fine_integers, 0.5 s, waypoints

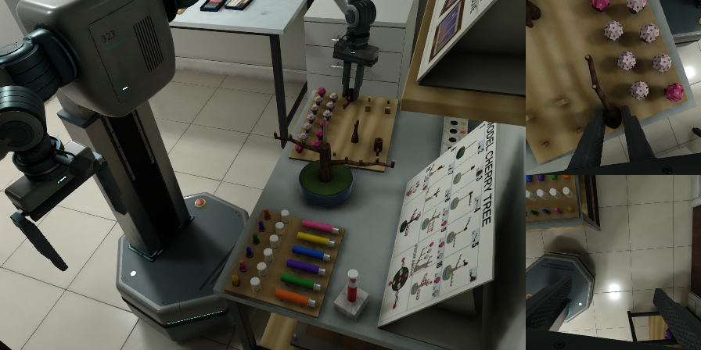R 382 -398 288, 0 0 -100, 0 -100 0, 128. L 456 506 31, -2 -13 -99, -100 0 2, 26. Camera 950 -577 868, -46 54 -71, 82 55 -11
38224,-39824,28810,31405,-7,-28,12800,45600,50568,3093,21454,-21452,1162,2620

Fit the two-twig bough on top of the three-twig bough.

38221,-39820,28812,31408,-8,-11,12800,45644,50502,4917,21455,-21462,1182,45
